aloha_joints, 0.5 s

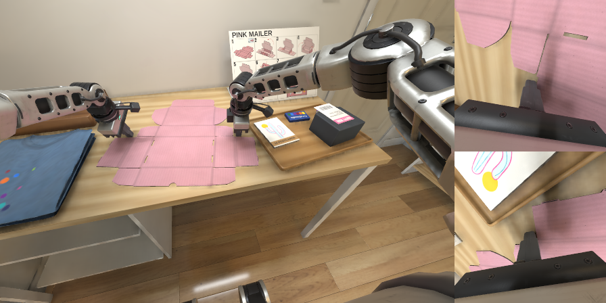R joints 98 20 -127 66 -80 55 -33, 600 -169 814, 24 -5 -97, -95 20 -25, 0. L joints 91 17 -127 37 -60 48 -88, 683 231 815, 36 -7 -93, -91 20 -36, 0. Torso joints 354. Base. Head -13 46. Camera 119 -18 1228, 68 -15 -72, -22 -98 0
[1.583, 0.300, -2.211, 0.645, -1.051, 0.845, -1.530, 0.00, 1.718, 0.342, -2.209, 1.156, -1.403, 0.958, -0.574, 0.00, 0.354, 0.000, 0.000, 0.000, -0.219, 0.798]

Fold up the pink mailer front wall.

[1.621, 0.371, -2.184, 0.789, -1.141, 0.958, -1.384, 0.00, 1.703, 0.387, -2.155, 1.228, -1.468, 0.974, -0.584, 0.00, 0.355, 0.000, 0.000, 0.000, -0.218, 0.797]
